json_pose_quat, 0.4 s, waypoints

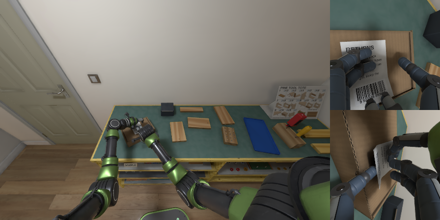R 651 101 102, 79 35 -51, 46 21 86, 20, tips 0 -22 147, 12 15 146, -12 16 147. L 720 107 99, 49 -29 -82, 18 -89 42, 41, tips 0 31 146, 12 -30 147, -12 -22 144. Base. Camera 113 -10 840, 70 -11 -71, -15 -99 0
{"right": {"position": [0.651, 0.101, 0.102], "rotation": [0.270, 0.471, 0.729, 0.417], "gripper": 0.020, "thumb": [0.000, -0.022, 0.147], "index": [0.012, 0.015, 0.146], "middle": [-0.012, 0.016, 0.147]}, "left": {"position": [0.720, 0.107, 0.099], "rotation": [0.188, 0.944, 0.140, 0.234], "gripper": 0.041, "thumb": [0.000, 0.031, 0.146], "index": [0.012, -0.030, 0.147], "middle": [-0.012, -0.022, 0.144]}, "base": [0.000, 0.000, 0.000]}

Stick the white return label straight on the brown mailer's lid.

{"right": {"position": [0.629, 0.092, 0.103], "rotation": [0.257, 0.479, 0.740, 0.396], "gripper": 0.015, "thumb": [0.000, -0.016, 0.145], "index": [0.012, 0.014, 0.146], "middle": [-0.012, 0.015, 0.147]}, "left": {"position": [0.721, 0.107, 0.087], "rotation": [0.191, 0.943, 0.140, 0.235], "gripper": 0.058, "thumb": [0.000, 0.031, 0.145], "index": [0.012, -0.029, 0.146], "middle": [-0.012, -0.058, 0.148]}}
